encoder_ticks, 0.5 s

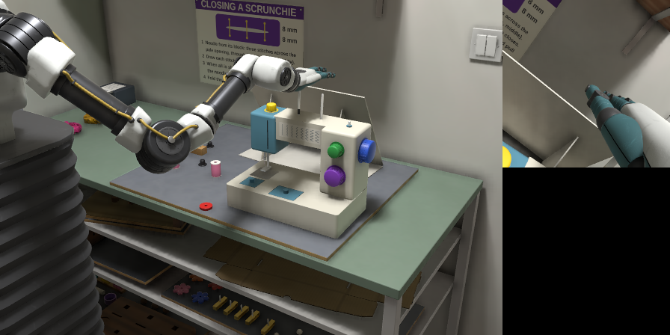R joints 26 40 88 43 -49 -4, 619 -465 1082, 47 1 -88, 88 3 47, 29, tips 56 104 74, 26 142 99, 4 153 102, -17 142 101, -40 123 85. Torso joints 431. Base. Camera -639 -1194 1570, 73 53 -42, 58 -82 -2
2344,2503,3050,2540,1485,2000,29,56,104,74,26,142,99,4,153,102,-17,142,101,-40,123,85,431,0,0,2048

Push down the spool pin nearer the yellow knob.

2352,2491,3037,2533,1488,1994,29,55,104,75,27,144,96,4,153,102,-18,145,97,-39,123,85,431,0,0,2048
